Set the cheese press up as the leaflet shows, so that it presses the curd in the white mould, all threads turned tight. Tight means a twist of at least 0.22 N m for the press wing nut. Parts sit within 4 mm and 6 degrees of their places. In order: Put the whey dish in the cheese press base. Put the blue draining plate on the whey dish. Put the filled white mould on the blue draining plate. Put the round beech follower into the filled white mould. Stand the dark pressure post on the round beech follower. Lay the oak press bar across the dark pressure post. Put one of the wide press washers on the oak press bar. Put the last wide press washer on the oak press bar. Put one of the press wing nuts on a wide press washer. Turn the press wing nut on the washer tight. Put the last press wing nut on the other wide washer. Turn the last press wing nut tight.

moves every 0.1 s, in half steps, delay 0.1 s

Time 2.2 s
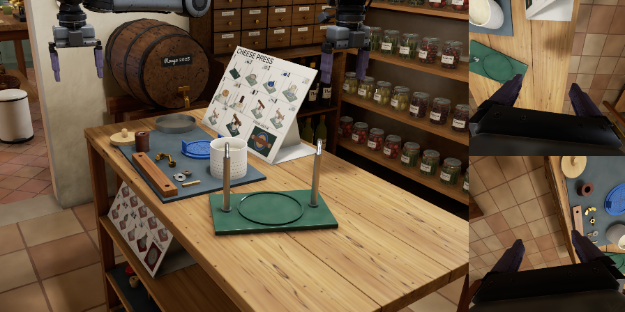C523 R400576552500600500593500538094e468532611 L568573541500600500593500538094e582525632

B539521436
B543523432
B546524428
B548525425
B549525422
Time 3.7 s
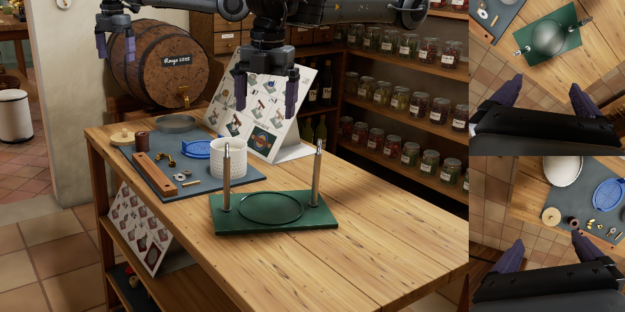C523 R413576610500600500589500454094e501532597 L513573475500600500589500454094e592525524

B536520443
B532518449
B527515456
B523513463
B519511469
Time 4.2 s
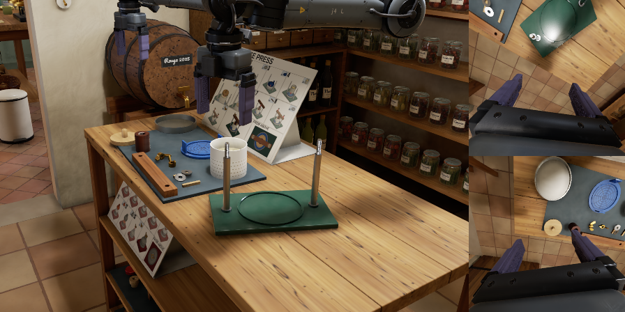C523 R422576620500600500578500437094e506532589 L493573468500600500578500437094e580525499

B514508476
B509505485
B505503493
hold
hold
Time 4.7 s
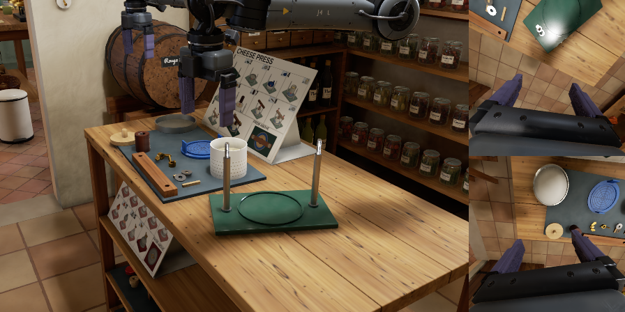C523 R426576623500600500574500432094e508532586 L487573466500600500574500432094e574525490

hold
hold
R501506502500500500460 L505500496
R507532516500498500460 L530500484500494500500
R517562532500496500460 L559500468500486500500
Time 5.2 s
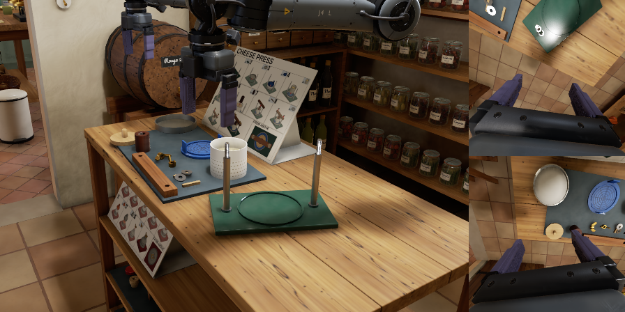C523 R426578624500600500574500432094e508532586 L488573466500600500574500433094e574525490

R523582543500496500500 L581502457500482500500
R522588548500496500500 L589500452500480500500
R520590548501496502460 L593500451500478500500
R522592548503494501460 L593502451499478498500
R522592549503494501473 L591502449499480498500
